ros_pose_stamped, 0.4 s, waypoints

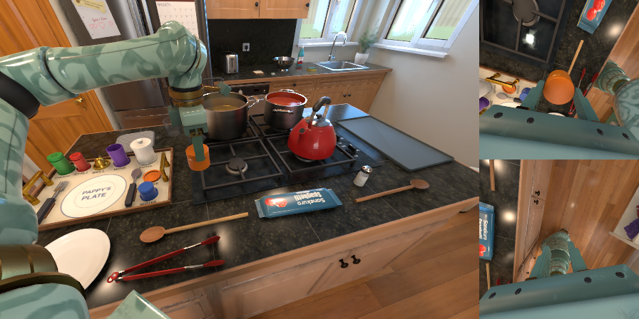R 410 -292 248, 0 0 -100, -35 -94 1, 33. L 408 295 249, 0 0 -100, -68 -73 0, 56. Base. Head 27 39. Camera 130 38 509, 70 35 -63, 45 -89 0
right_pose: {position: {x: 0.4100, y: -0.2920, z: 0.2480}, orientation: {x: 0.984, y: -0.176, z: -0.002, w: 0.003}}
right_gripper: {position: 0.0330}
left_pose: {position: {x: 0.4081, y: 0.2953, z: 0.2492}, orientation: {x: 0.930, y: -0.366, z: -0.002, w: 0.000}}
left_gripper: {position: 0.0558}
base: {forward: 0.0000, left: 0.0000, turn_left: 0.000}
head: {pan: 0.463, tilt: 0.681}

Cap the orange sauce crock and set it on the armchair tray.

right_pose: {position: {x: 0.4098, y: -0.2920, z: 0.2481}, orientation: {x: 0.984, y: -0.176, z: -0.002, w: 0.002}}
left_pose: {position: {x: 0.4264, y: 0.4365, z: 0.1922}, orientation: {x: 0.923, y: -0.385, z: -0.003, w: -0.001}}
left_gripper: {position: 0.0459}
base: {forward: -0.0001, left: 0.0001, turn_left: 0.000}
